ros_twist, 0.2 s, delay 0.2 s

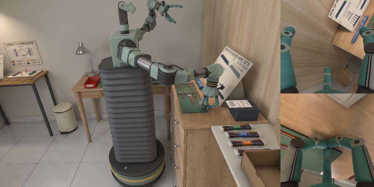R 530 -384 958, -8 5 -100, -4 -100 -5, 2, tips 0 -7 132, 9 3 133, -9 5 133. L 408 246 1429, 77 -40 -49, -56 -79 -25, 142, tips 0 82 147, 71 -41 147, -71 -41 147. Base. Camera 228 -1411 1588, -9 89 -45, 99 5 -9

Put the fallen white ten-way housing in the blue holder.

right_twist: {linear: {x: 0.029, y: 0.001, z: -0.008}, angular: {x: 0.00, y: 0.00, z: 0.00}}
right_gripper: {position: 0.000}
right_thumb: {thumb_x: 0.000, thumb_y: 0.000, thumb_z: 0.000}
right_index: {index_x: 0.000, index_y: 0.000, index_z: 0.000}
right_middle: {middle_x: 0.000, middle_y: 0.000, middle_z: 0.000}
left_twist: {linear: {x: 0.000, y: 0.000, z: 0.000}, angular: {x: 0.00, y: 0.00, z: 0.00}}
left_gripper: {position: 0.142}
left_thumb: {thumb_x: 0.000, thumb_y: 0.000, thumb_z: 0.000}
left_index: {index_x: 0.000, index_y: 0.000, index_z: 0.000}
left_middle: {middle_x: 0.000, middle_y: 0.000, middle_z: 0.000}
cmd_vel: {linear: {x: 0.000, y: 0.000}, angular: {z: 0.00}}
